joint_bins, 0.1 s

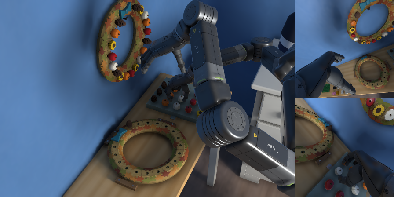R joints 63 68 -54 117 54 -71 46, 507 -310 93, 0 0 -100, 100 2 0, 42, tips 15 18 124, 24 76 125, 6 75 125, -10 40 66, -22 39 59. L joints 138 9 -79 70 88 -102 61, 500 -13 481, 0 0 -100, -100 0 0, 96, tips 15 12 123, 21 -106 124, 4 -106 125, -13 -107 122, -28 -104 102. Torso joints 191. Base. Camera 315 853 1139, 21 -72 -66, -97 -23 -5

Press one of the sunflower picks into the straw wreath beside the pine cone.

120 147 129 135 136 144 122 113 128 128 128 128 128 128 128 128 128 128 128 128 128 128 128 128 128 128 128 128 128 128 255 128 128 128 128 128 128 128 128 128 128 128 128 128 128 128 128 128 128 128
